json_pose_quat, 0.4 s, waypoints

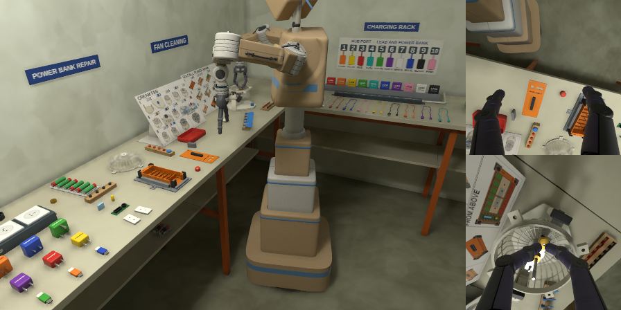R 389 -603 986, 0 0 -100, -98 -21 0, 4, tips 0 -11 146, 0 10 147. L 315 277 1050, 1 0 -100, 0 100 0, 126, tips 0 75 146, 0 -74 147. Base. Camera -4 1596 1587, 19 -87 -46, -98 -19 -4
{"right": {"position": [0.389, -0.603, 0.986], "rotation": [0.002, -0.778, 0.629, -0.001], "gripper": 0.004, "thumb": [0.000, -0.011, 0.146], "index": [0.000, 0.010, 0.147]}, "left": {"position": [0.315, 0.277, 1.050], "rotation": [0.003, 0.001, 1.000, -0.001], "gripper": 0.126, "thumb": [0.000, 0.075, 0.146], "index": [0.000, -0.074, 0.147]}, "base": [0.000, 0.000, 0.000]}

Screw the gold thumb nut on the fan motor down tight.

{"right": {"position": [0.389, -0.604, 0.979], "rotation": [0.000, -0.935, 0.355, 0.000], "thumb": [0.000, -0.010, 0.146], "index": [0.000, 0.010, 0.146]}, "left": {"position": [0.315, 0.277, 1.049], "rotation": [0.003, 0.001, 1.000, -0.002]}, "base": [0.000, 0.000, -0.001]}
